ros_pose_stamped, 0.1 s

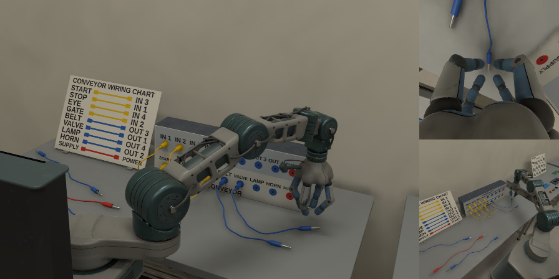R 574 -433 883, 0 -1 -100, 97 -23 0, 33, tips 0 -27 157, 26 0 157, 0 26 157, -26 0 157. Base. Camera -749 -604 1625, 86 33 -38, 37 -93 5
pose: {position: {x: 0.5736, y: -0.4327, z: 0.8834}, orientation: {x: 0.784, y: 0.620, z: -0.003, w: 0.002}}
gripper: {position: 0.0334}
thumb: {thumb_x: 0.0000, thumb_y: -0.0265, thumb_z: 0.1573}
index: {index_x: 0.0260, index_y: 0.0000, index_z: 0.1572}
middle: {middle_x: 0.0000, middle_y: 0.0258, middle_z: 0.1575}
ring: {ring_x: -0.0261, ring_y: 0.0000, ring_z: 0.1572}
base: {forward: 0.0000, left: 0.0000, turn_left: 0.000}

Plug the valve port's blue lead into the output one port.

pose: {position: {x: 0.5687, y: -0.4247, z: 0.8703}, orientation: {x: 0.787, y: 0.617, z: 0.000, w: -0.001}}
gripper: {position: 0.0338}
thumb: {thumb_x: 0.0000, thumb_y: -0.0262, thumb_z: 0.1574}
index: {index_x: 0.0263, index_y: 0.0000, index_z: 0.1573}
middle: {middle_x: 0.0000, middle_y: 0.0262, middle_z: 0.1576}
ring: {ring_x: -0.0260, ring_y: 0.0000, ring_z: 0.1573}
base: {forward: 0.0002, left: 0.0000, turn_left: 0.000}
